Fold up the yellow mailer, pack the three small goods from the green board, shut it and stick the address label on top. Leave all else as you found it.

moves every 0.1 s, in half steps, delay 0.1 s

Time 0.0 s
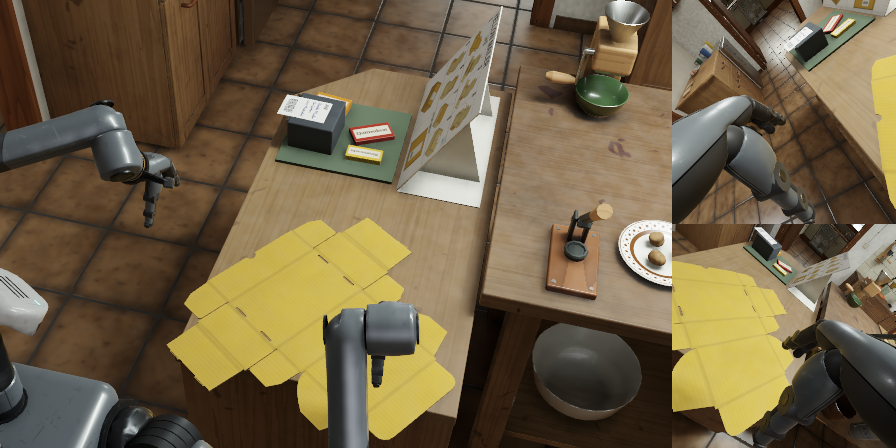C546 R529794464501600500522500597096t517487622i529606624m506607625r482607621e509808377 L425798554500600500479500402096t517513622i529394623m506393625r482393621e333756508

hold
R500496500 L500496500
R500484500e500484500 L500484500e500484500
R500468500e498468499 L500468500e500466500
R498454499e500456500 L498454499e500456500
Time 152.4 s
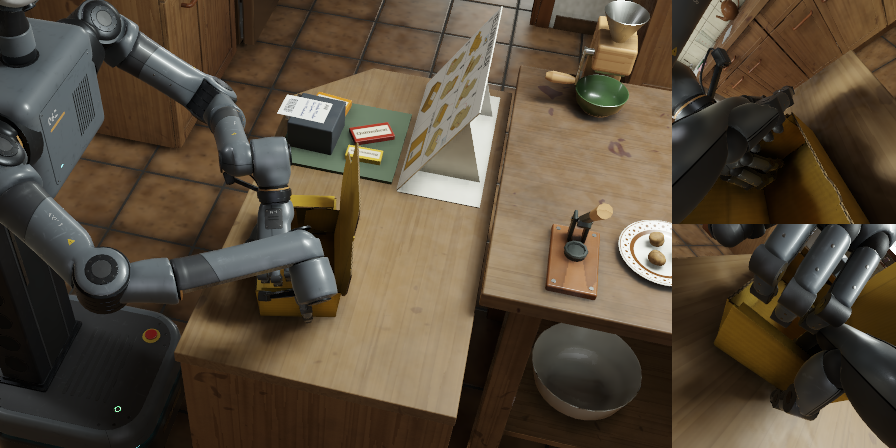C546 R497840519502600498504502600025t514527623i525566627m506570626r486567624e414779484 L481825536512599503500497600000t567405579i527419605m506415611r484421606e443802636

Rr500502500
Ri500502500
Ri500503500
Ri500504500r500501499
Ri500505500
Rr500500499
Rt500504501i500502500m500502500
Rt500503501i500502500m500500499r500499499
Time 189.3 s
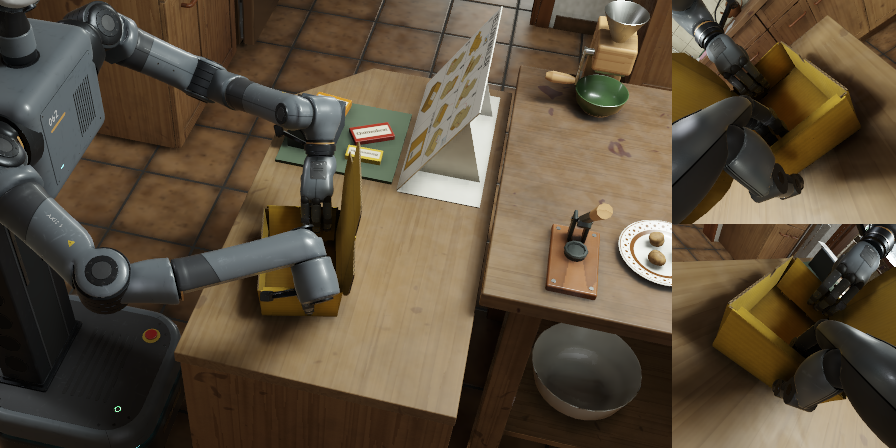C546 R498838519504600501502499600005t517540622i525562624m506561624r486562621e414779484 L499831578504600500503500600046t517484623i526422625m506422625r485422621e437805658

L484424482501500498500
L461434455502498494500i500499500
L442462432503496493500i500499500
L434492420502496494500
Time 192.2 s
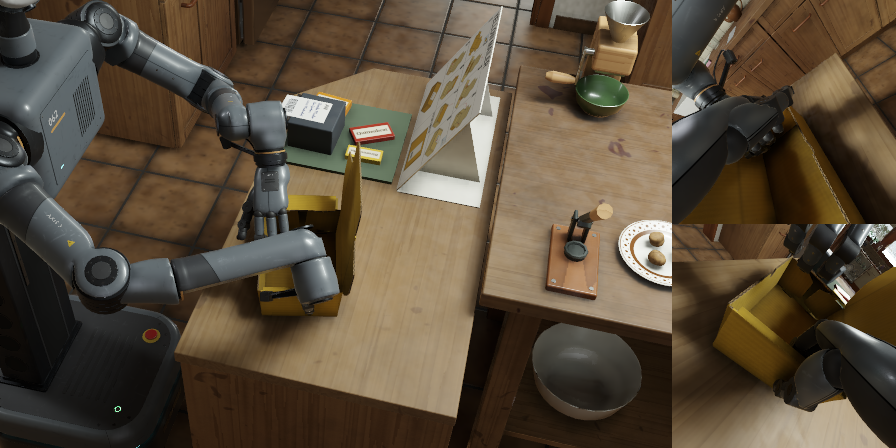C546 R498838518504600501502499600005t517540622i525562624m506562624r486562621e414779484 L479817553512599503499497600000t567405579i527418605m506414611r484419607e440805648

L508520451
L512532422
L513534419500502500500
L510526437
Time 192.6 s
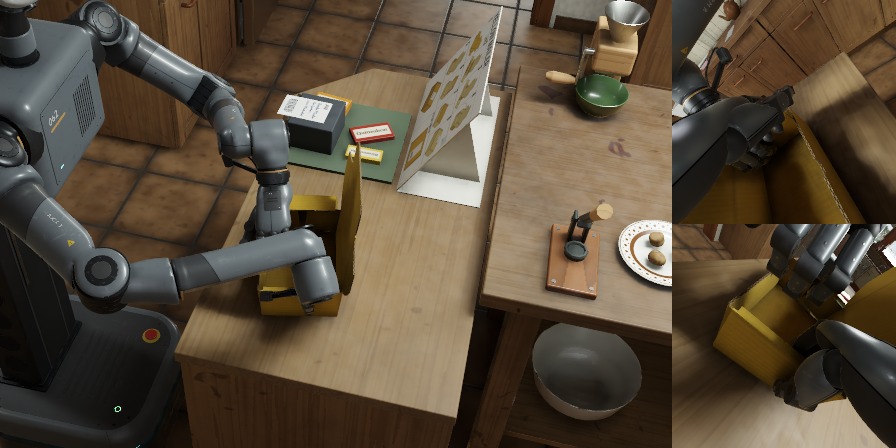C546 R498838518504600501502499600005t516540622i525562624m506562624r486562621e414779484 L481822541512599504499497600000t567405579i527419605m506415611r484421606e442804641

L505514467
hold
hold
L503500499
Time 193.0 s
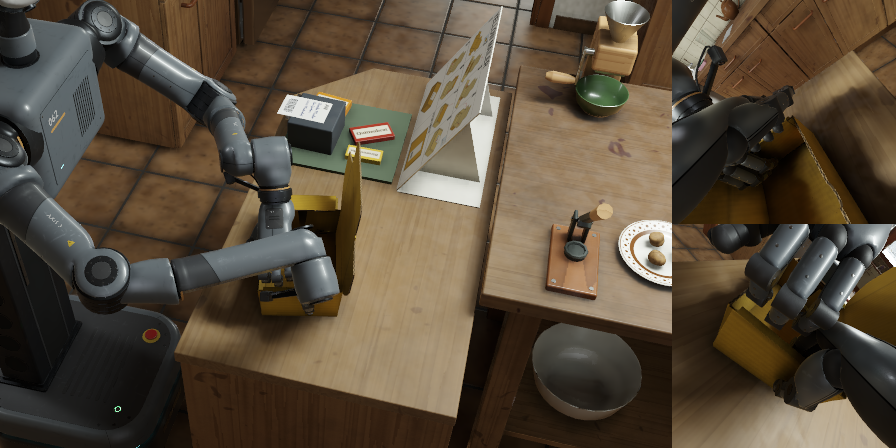C546 R498838518504600501502499600005t516540622i525562624m506562624r486562621e414779484 L481825535512599503499497600000t567405579i527419605m506415611r484421606e443803634

hold
L502504501
L502510501
L501516503
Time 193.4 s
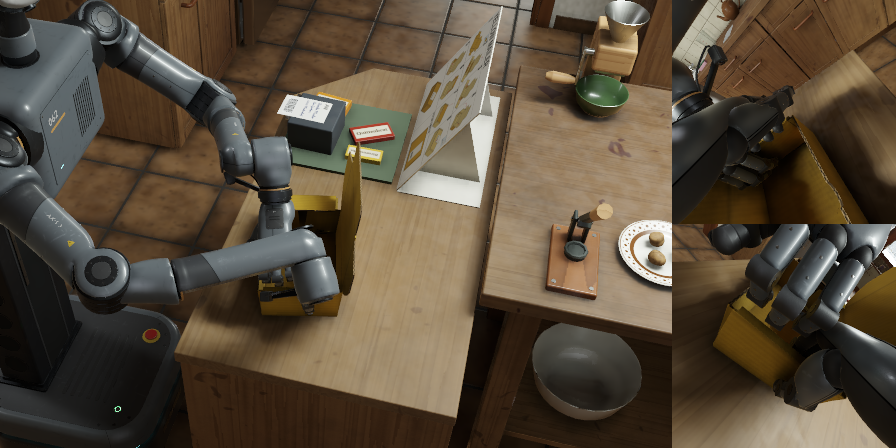C546 R498838518504600501502499600005t516540622i525562624m506562624r486562621e414779484 L482825535512599503499497600000t567405579i527419605m506415611r484421606e443803634

L501520503
Rt502508497m500497499 L503520503
R500510500 L502520505
L503526508
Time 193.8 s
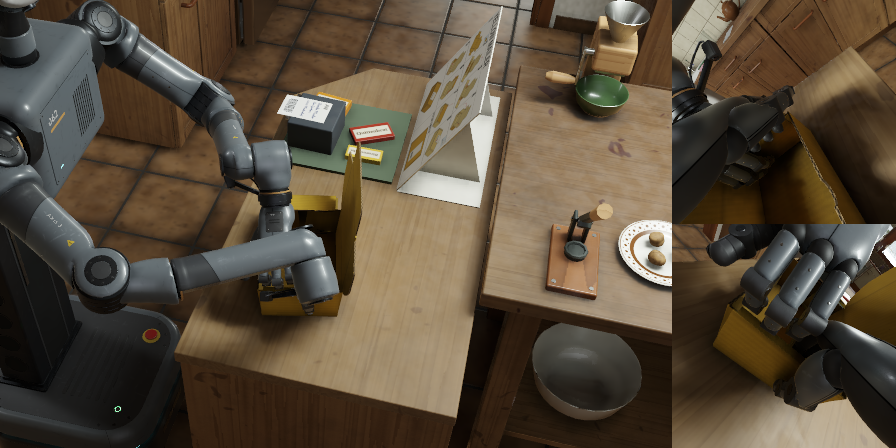C546 R498838518504600501502499600005t517540622i525562624m506562624r486562621e414779484 L482828535513599502500498600000t567405579i527419605m506415610r484421606e442804635

R500512500 L503532508m500501501
L503536508
R500512500 L503538508m500503502
R500514500499500502500 L503540508
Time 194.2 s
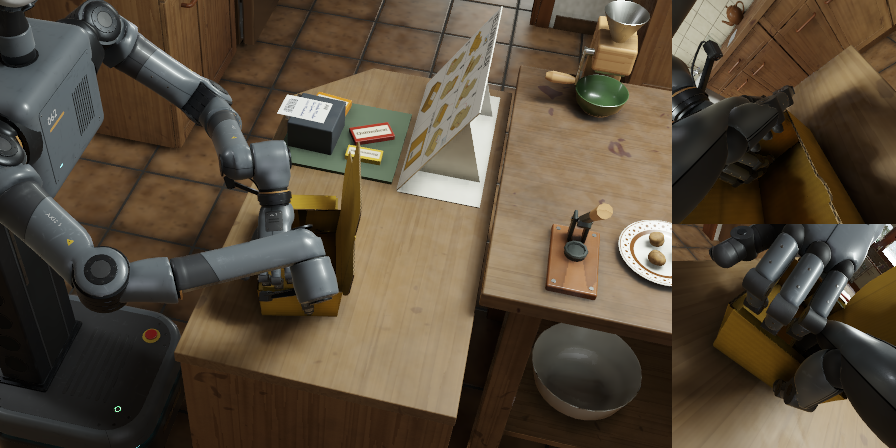C546 R498838519504600500502500600005t517540622i525562624m506562624r486562621e414779485 L482829536514599498500502600000t567405579i527419605m506413609r484421606e440806637

L503542508m500505503
R503514499 L503542508m500506503
Lm500507503
Lm500508503
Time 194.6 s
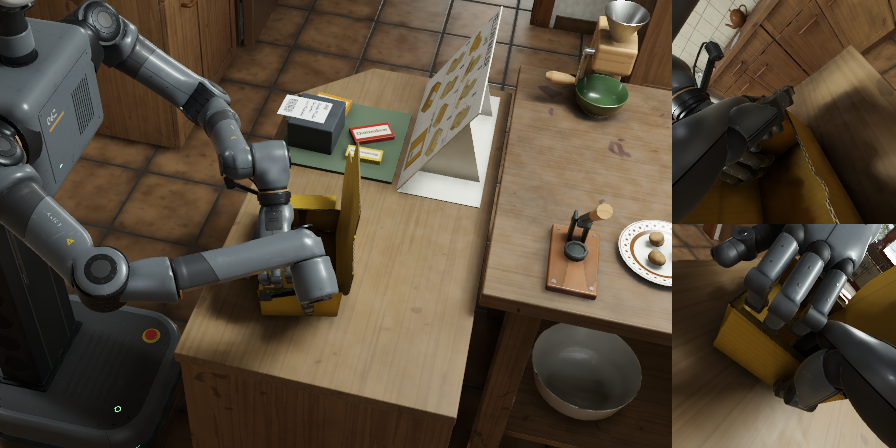C546 R498838519504600500503500600005t517540622i525562624m506562624r486562621e414779485 L482829536515599496500504600000t567405579i527419605m506411610r484421606e439806638

Lm500509503
Lm500510503
L504542506
L503548508m500511502
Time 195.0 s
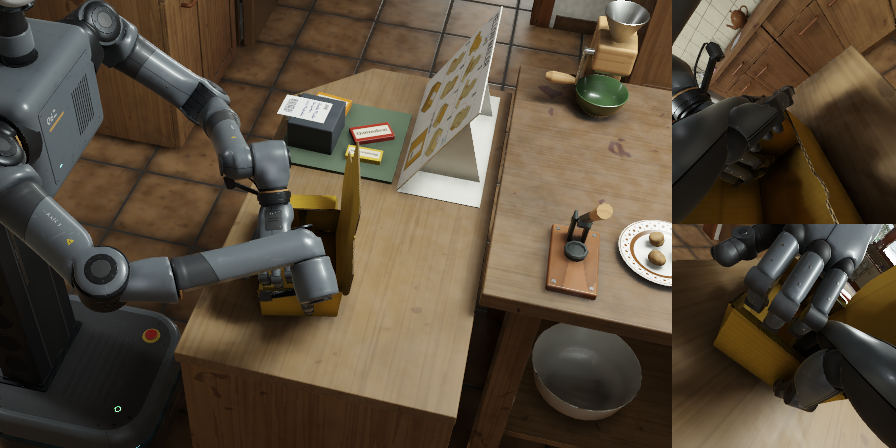C546 R498838519504600500502500600005t517540622i525562624m506562624r486562621e414779485 L482829536515599496500504600000t567405579i527419605m506412611r484421606e439807638

L502552510m500511502
Lm500512502
hold
Lm500513501
Lm500514501
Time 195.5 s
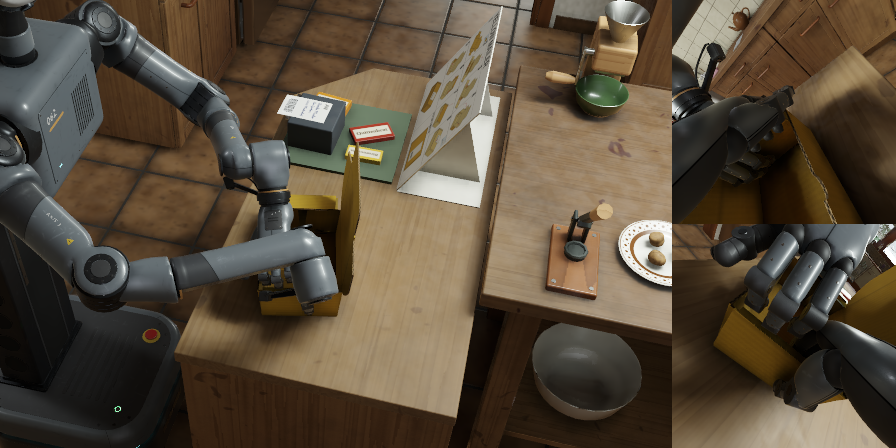C546 R498838519504600500502500600005t517540622i525562624m506562624r486562621e414779485 L482829536515599494500506600000t567405579i527419605m506413611r484421606e439807639

hold
Lm500515501
Rt503514494i499493498m500495498r500498500
Rt505526487i499486495m500491497r500496499 Lm500516500
Rt506533481i499482492m500488495r500495498 L504552511
Rr500494498 Lm500516500
hold
Lm500516500
hold
Lm500516500
hold
Lm500517500
hold
L504548511
L503538508
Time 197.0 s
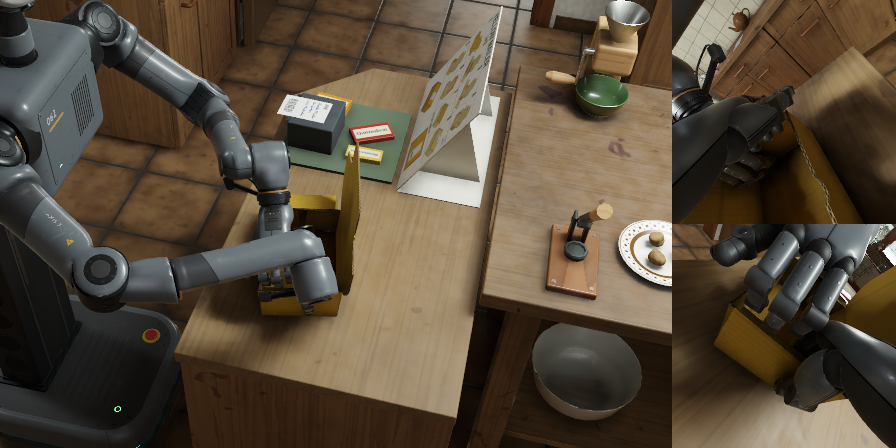C546 R498838518504600500502500600003t516541621i525561623m506561624r486561621e414779485 L482829536515599494500506600000t567405579i527419605m506415611r484421606e439807639

L502526505
L504514502
L503504499
L501476492m500496500
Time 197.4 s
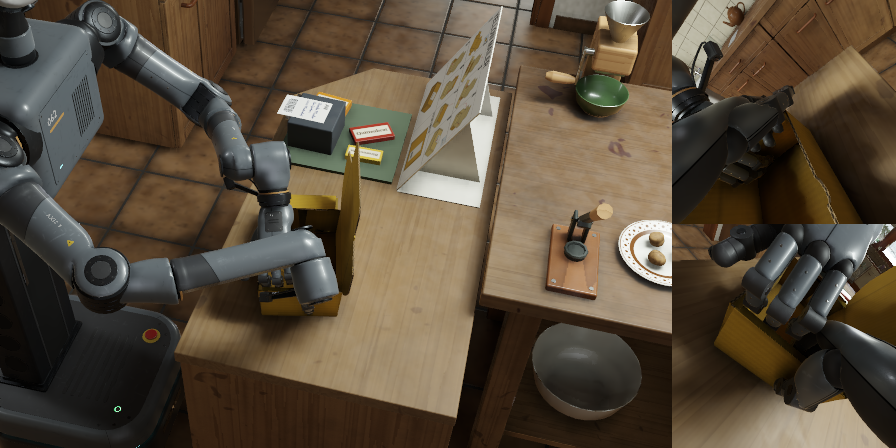C546 R498838518504600500502500600003t517541621i525561623m506561624r486561621e414779485 L482830536513599500499501600000t567405579i527419604m506428611r484421606e440806637

R500512500 L501472494m500490500
L503484499m500489500
Lm500491500
L502502501m500494500
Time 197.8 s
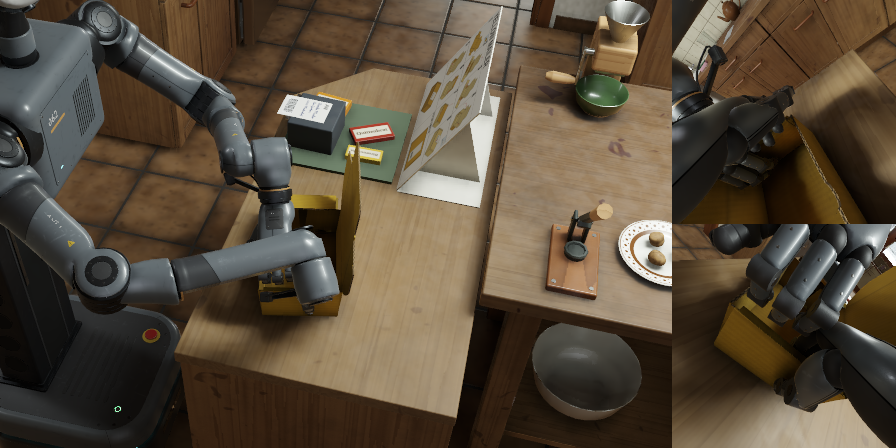C546 R498838519504600500502499600003t517541621i525561623m506561624r486561621e414779485 L482825535513599503499497600000t567405579i527419604m506421611r484421606e442803635

hold
Rt506528485i499485494m500490496r500496499
R500508500t505522490i499489496m500492497r500497499
R500504500t504515494i499493498m500494498
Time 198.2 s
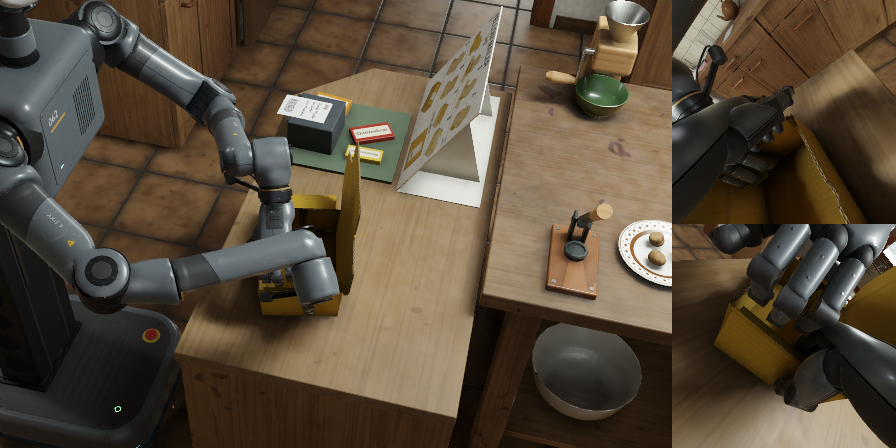C546 R498838519504600500502499600003t517541621i525561623m506561624r486561621e414779485 L482825535512599503499497600000t567405579i527419604m506416611r484421606e442803635

Rt503508498i500497500m500496499r500498500
Rt502505498i500499500m500497499r500499500
Rt502503499i500499500m500498499
Rt501502500i500501500
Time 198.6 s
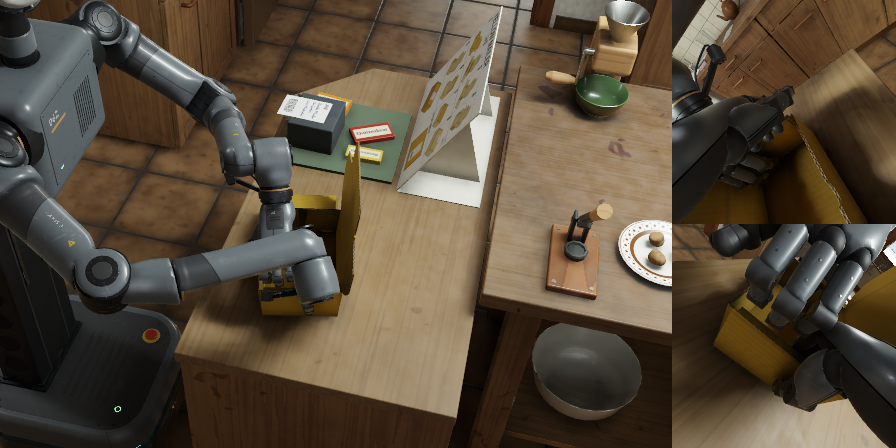C546 R498838519503600500502500600005t517540622i525562624m506561625r486561621e414779485 L482825535512599503499497600000t567405579i527419604m506415611r484421606e442803635

Rt501501500m500499500
Rt500501500i500501500
Rt499500500i500501500
Rt499499500
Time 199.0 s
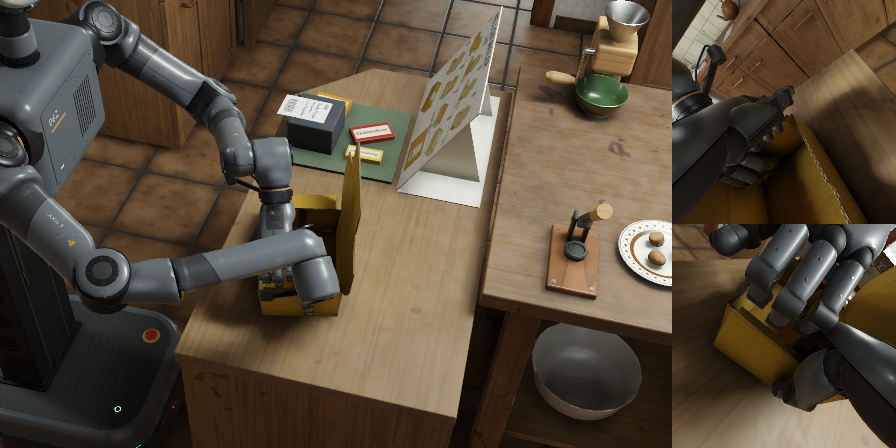C546 R498838519503600500502500600007t518538622i525563624m506562625r486561621e414779485 L482825535512599503499497600000t567405579i527419604m506415611r484421606e442803635

Rm500499500r500499500
R501502498t501501500m500499500r500499500
R500498500t501500500m500501500r500501500
R500498500t501499500i500501500m500502500r500502500
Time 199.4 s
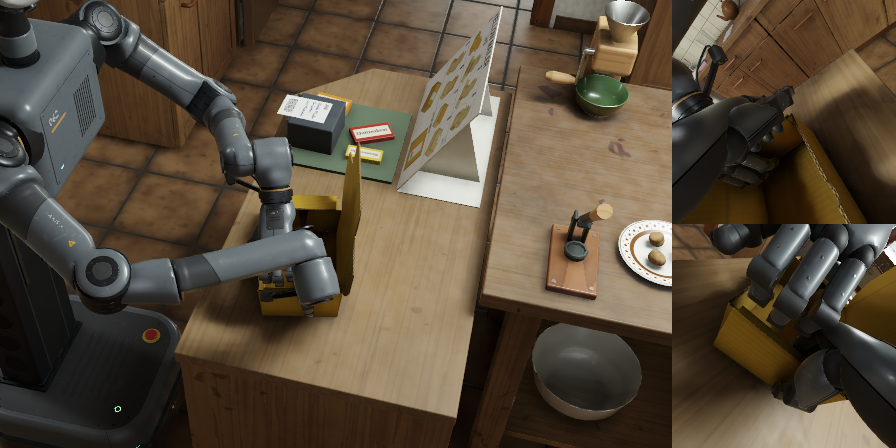C546 R498838518503600500502500600009t517537623i525563624m506561625r486561621e414779485 L482825535512599503499497600000t567405579i527419604m506415611r484421606e442803635

Rt500498500i500502500m500503500r500503500
Rt500498500i500503500m500503500r500503500
Rt500497500i500504500m500504500r500504500
Rm500504499
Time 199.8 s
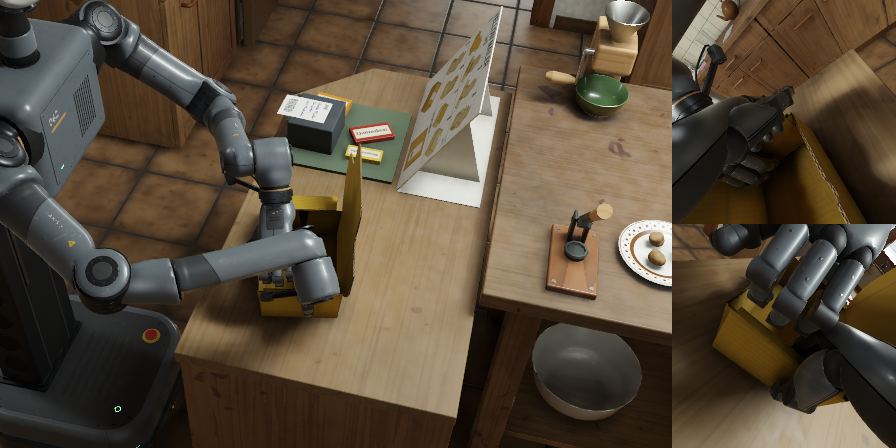C546 R498838518503600500502500600013t517535623i525565624m506564625r486564621e414779484 L482825535512599503499497600000t567405579i527419604m506415611r484421606e442803635

hold
hold
Rm500499500
hold
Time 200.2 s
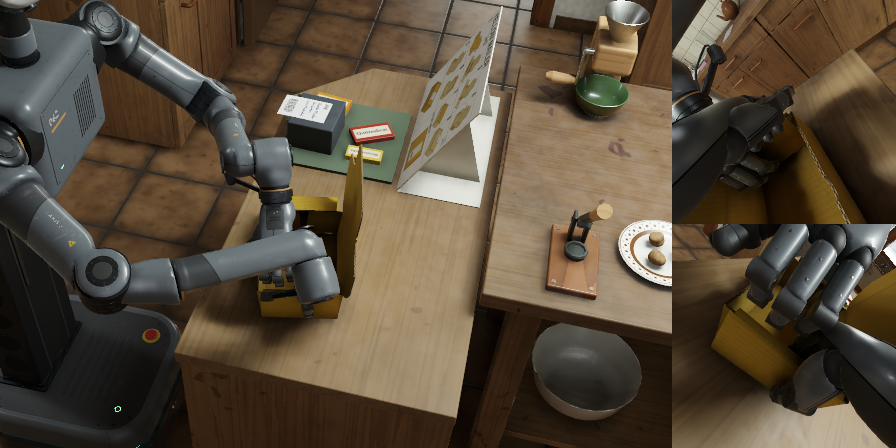C546 R498838518503600500502500600020t517533623i526569624m506569624r486567622e414779484 L482825535512599503499497600000t567405579i527419604m506415611r484421606e442803635

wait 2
R497498501
Rm500499501
R500500500
hold
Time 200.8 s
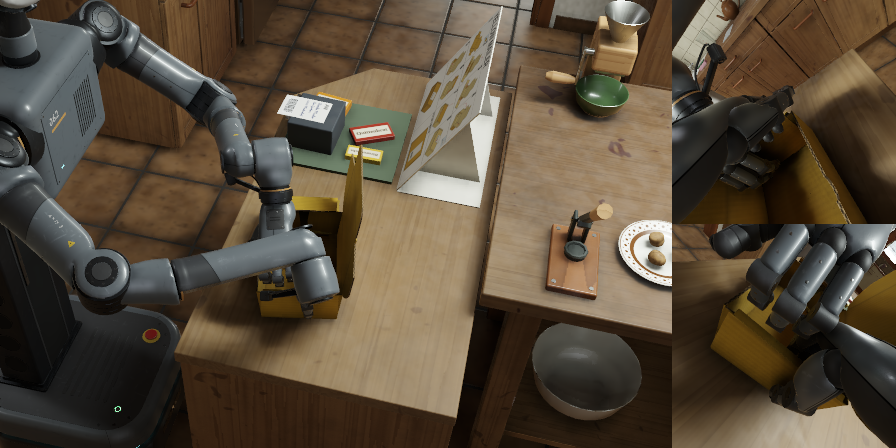C546 R498838519503600500502500600020t517532623i526569624m506568624r486567622e414779484 L482825535512599503499497600000t567405579i527419604m506415611r484421606e442803635

Rt499498501i500501501m500498500r500498499 L500498500
Ri500497500r501494499 L496474515
R501500498t499498500i500496500m500499499 L489438536
R499500497i500495500r500495500 L489424545496492498500
Rr500501500 L498428540492478499500
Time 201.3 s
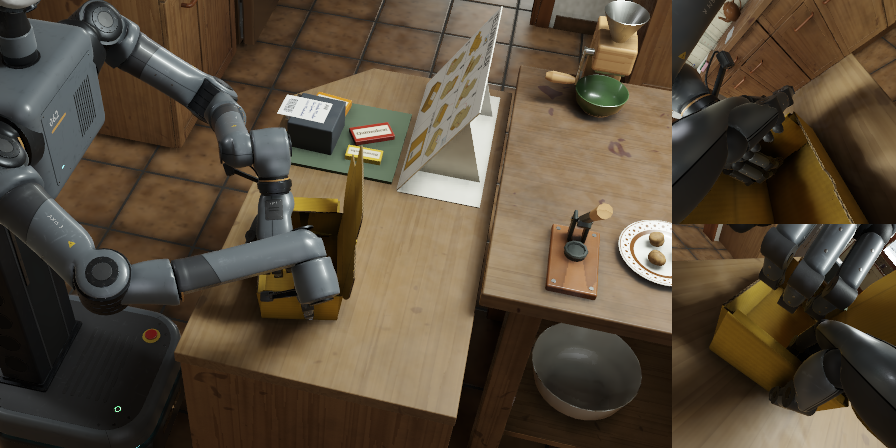C546 R498838518503600500502500600020t517530624i525567624m506566625r486563621e414779484 L481819539513599503499497600000t567405579i527419604m506415611r484421606e443802637

R499500497i500496500 L508434532490470498500
Ri500499500r500499500 L514436523488468497500e498502510
R500500496t501505499i500498499m500499500r500499500 L517438522488468497500e498502504
L518440523488468497500
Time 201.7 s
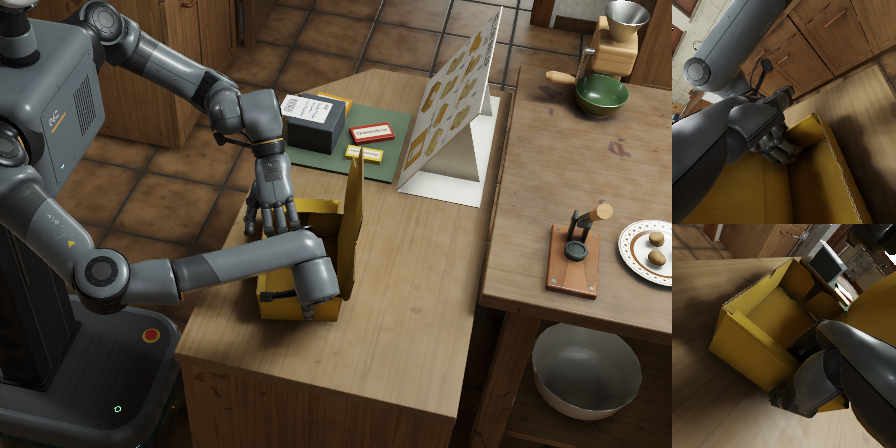C546 R498838518503600500502500600020t516528624i525564625m506567624r486563621e414779484 L482804546515599498480505598000t567405579i527419604m506415611r484421606e443802642

Rr500499500 L518438523488466497500
L519438521489466495500
Rt500502500 L519438521489468495500
Ri500498500 L518438523488468497500
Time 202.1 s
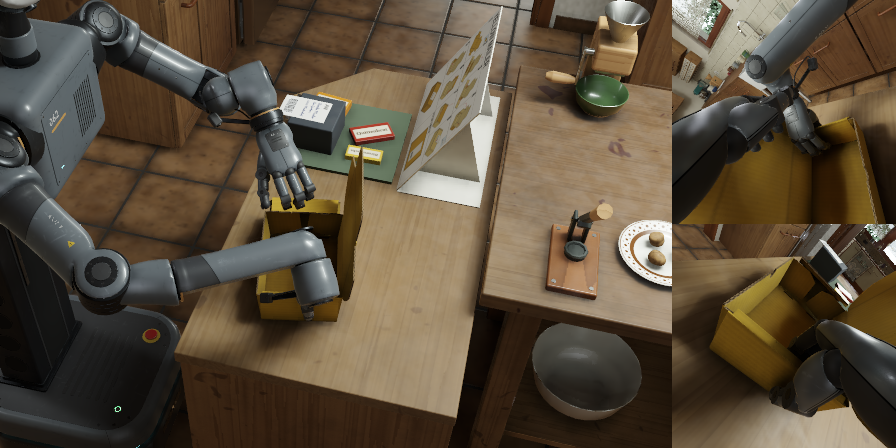C546 R498838518503600500502500600018t517530623i525564624m506566624r486562621e414779484 L486792550518598493459514590000t567405579i527419604m506415611r484421606e444801643

L518438523488468497500
Rt500503499i500497500m500499500 L519438521489468495500
L524440521487468494500
Rt500504499 L529446519489468495500
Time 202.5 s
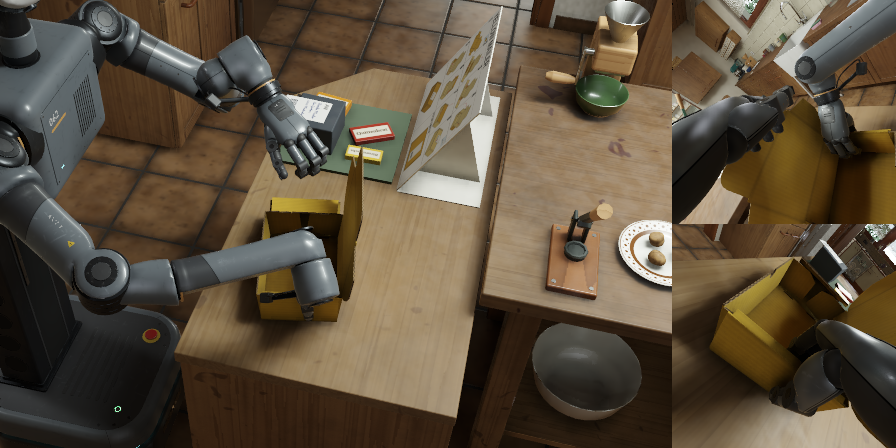C546 R498838518503600500502500600018t517530624i525564625m506565624r486562621e414779484 L491777555524596489436524573000t567405579i527419604m506415611r484421606e446798641

L542462514488468497500
Rr500499500 L555482508488468497500
Rm500499500 L565500502487466494500
L566510498487466494500
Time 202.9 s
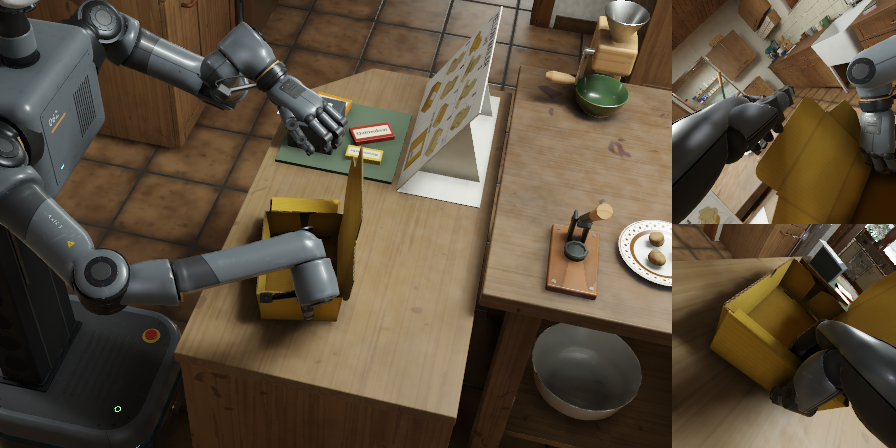C546 R498838518503600500502500600016t517531623i525563625m506565624r486562621e414779484 L498768558529595487423531556000t567405579i527419604m506415611r484421606e448794639

L569524497491476496500
Ri500497499r500499499 L571540498494486498500
L553566499
L524588499
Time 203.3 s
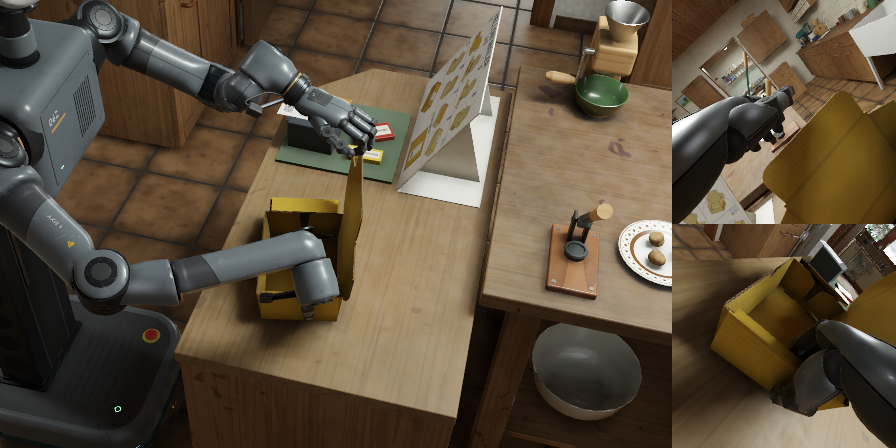C546 R498838518503600500502500600016t517531623i525563625m506564624r486561621e414779484 L515773558534593486414537535000t567405579i527419604m506415611r484421606e448795637

L493570501
Rr500501500 L469530502
L458506502
L458500502
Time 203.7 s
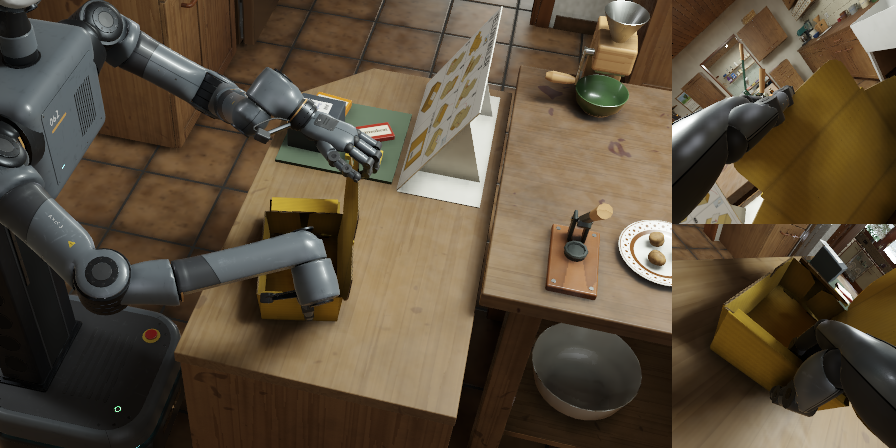C546 R498838518503600500502500600015t516531623i525562624m506564624r486561621e414779484 L516786558535593486414538535000t567405579i527419604m506415611r484421606e443802640

L461500500i500501500
Ri500499500 L463500499t500500501
L468500499e495504507
L473502502
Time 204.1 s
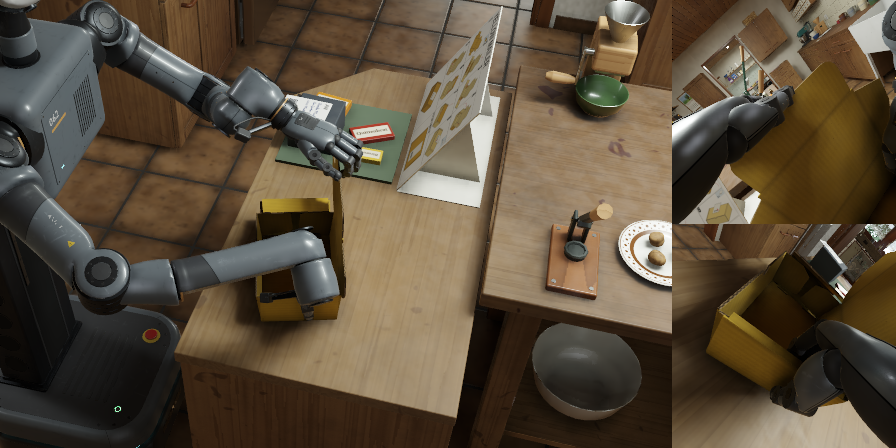C546 R498838518503600500502500600015t516531623i525562624m506564624r486563621e414779484 L507786558535592486414538535000t567405579i527419605m506415611r484421606e441805641

L484500502i500501500
L494500499
hold
hold
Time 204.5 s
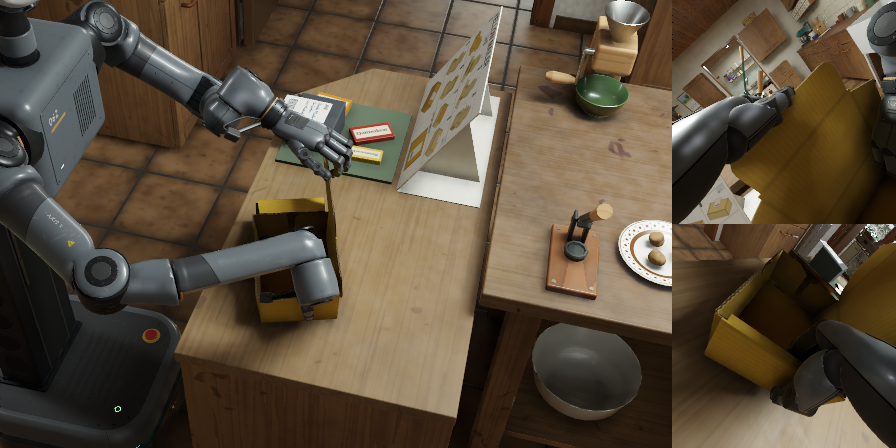C546 R498838518503600500502500600015t516531623i525562624m506564624r486563621e414779484 L503786559535593486414538535000t567405580i527419605m506415611r484421606e440805642

hold
Lt500500499i500502500
hold
L497500501
Li500501500
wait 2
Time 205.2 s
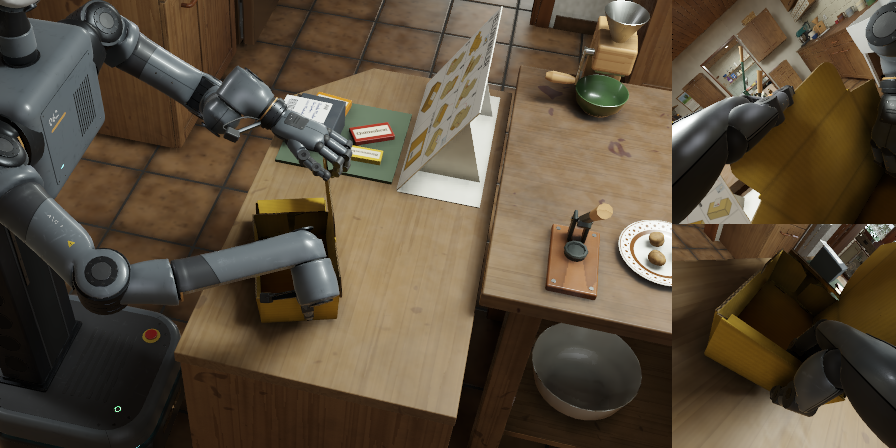C546 R498838518503600500502500600015t516531623i525562624m506564624r486563621e414779484 L503786559535593486414538535000t567405579i527420605m506415611r484421606e440805642

Rt501505499i500498499m500499500 Lt499500501
Rt501509498i500496499m500498500
Rt502512497i500494498m500497499 Li500500499
Rr500498499 Li500499500
R500500500t501509497i500495499m500498499r500497499 L500500500
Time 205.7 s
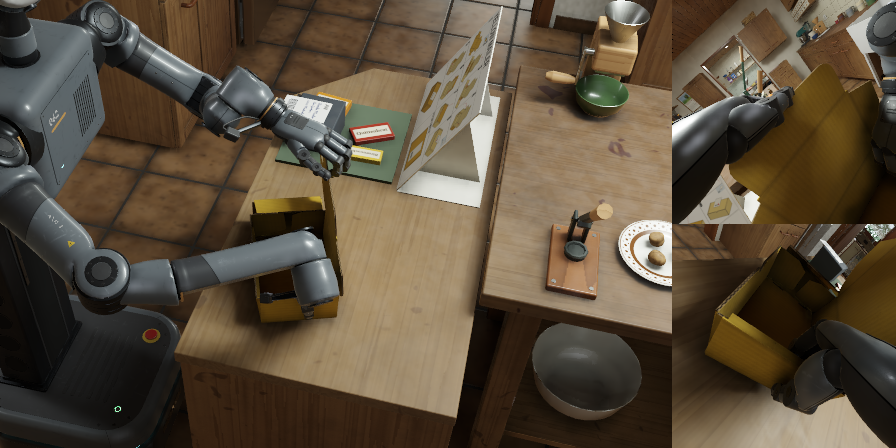C546 R498838517503600500502500600007t517536622i525559623m506562624r486563621e414779484 L503786559535593486414538535000t566405580i527420604m506415611r484421606e440805642

Rm500498499
R499502502 Lt501500500
Rt501508498 Li500501500
hold
R500502500
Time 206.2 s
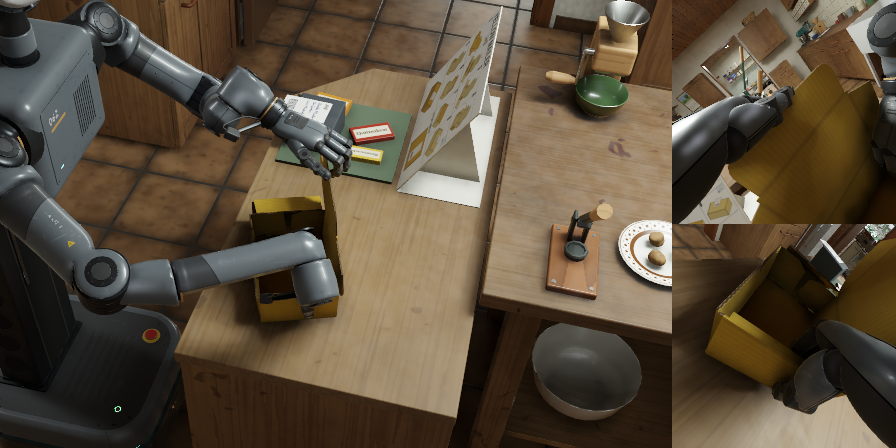C546 R498838518503600500502500600006t516537622i524557624m506561623r486562620e414779484 L503786559535593486414538535000t567405580i527419605m506415611r484421606e440805642

Rt501509497m500498500
Ri500496499
Lt501500499
hold
L500494500
L503458499
L500426500t499500501
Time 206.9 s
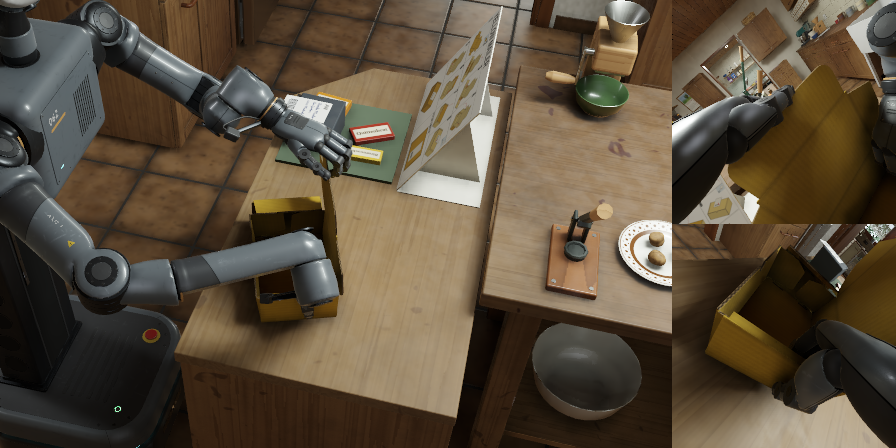C546 R498838518503600500502500600006t516537622i524557624m506560624r486562620e414779484 L503786559535593486414538535000t567405579i527419605m506415611r484421606e441805642

L468440497504504502500
L437470495507510503500
L434490496513518506500
L446502499518524510500
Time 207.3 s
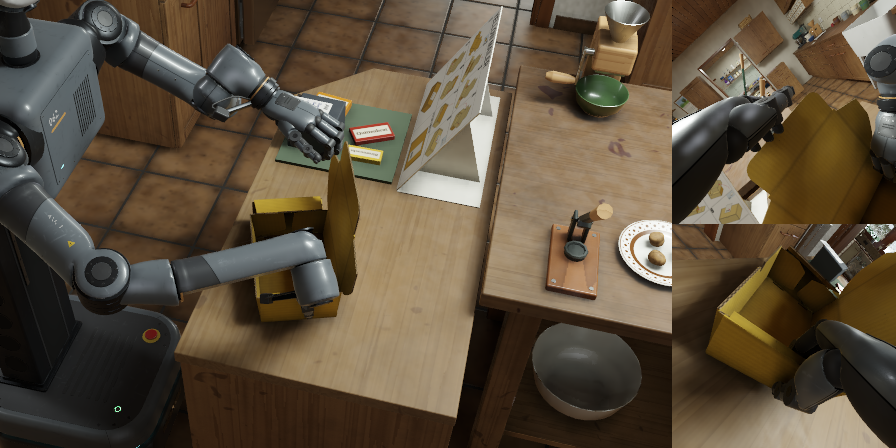C546 R498838518503600500502500600006t516537622i524558624m506560624r486562620e414779484 L496774558533593487415536539000t567405580i527419605m506415611r484421606e444800638

L463518506519526512500
L474532515519526512500
L484540522519528511500
L492542523519528511500
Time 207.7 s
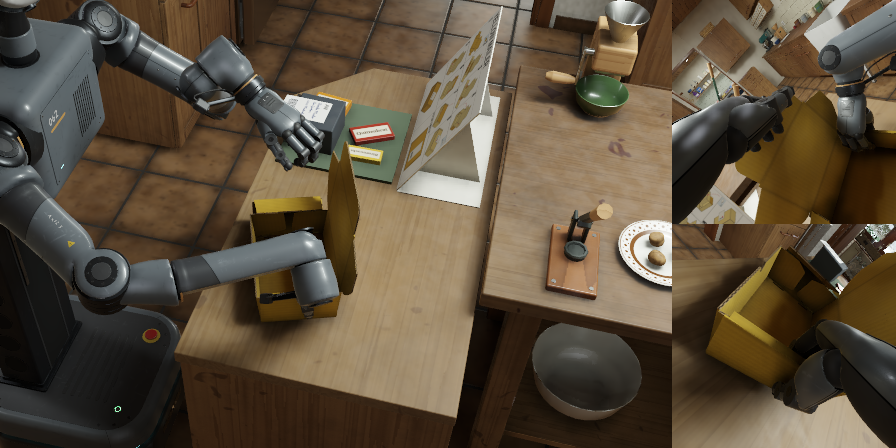C546 R498838518503600500502500600006t516537622i524558624m506560624r486562620e414779484 L488777559525596493421525556000t567405580i527420605m506415611r484421606e444801639

L497544523519528512500
L499546523519526512500
L499546523518526510500
L497544523518528510500
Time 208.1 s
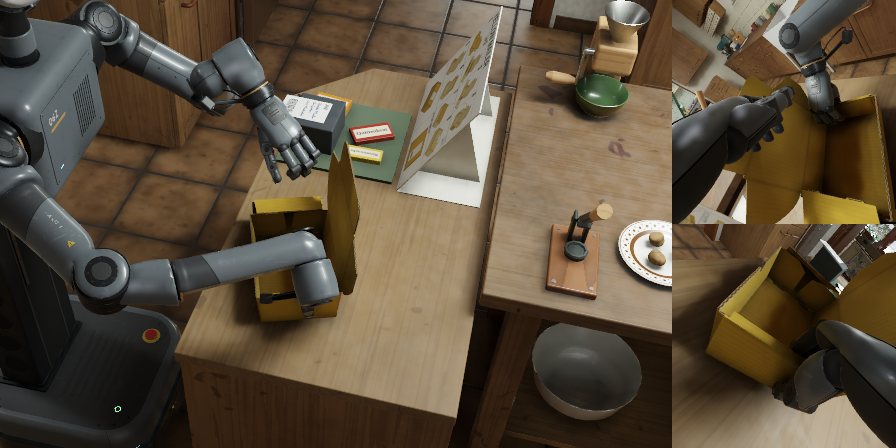C546 R498838518503600500502500600006t516537622i524558624m506560624r486562620e414779484 L485787565516599504435507576000t566405580i527420605m506415611r484421606e442802644

L497544523519528511500
L499544522519526511500
L504548517519526512500
L507548514519528512500
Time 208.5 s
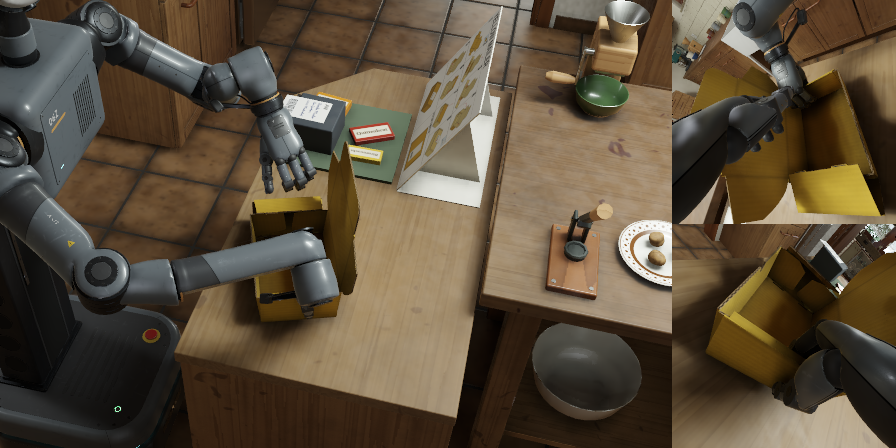C546 R498838518503600500502500600006t516537622i524558624m506560624r486562620e414779484 L484797570510598516452491587000t566405580i527420605m506415611r484421606e441803648

L512548512519528511500
L517550507518526510500
L519552506518526510500
Rm500497499 L519558506516524509500
